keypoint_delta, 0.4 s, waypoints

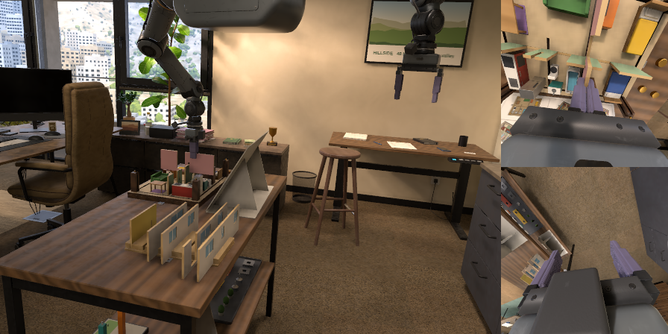R 493 64 1169, 0 100 0, 83 0 -55, 94. L -229 396 1679, 0 100 0, 26 0 97, 5. Base. Camera 544, 1 25 97, 100 -5 0

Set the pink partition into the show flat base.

R500501500 L500515500499499495502499505 B500500500
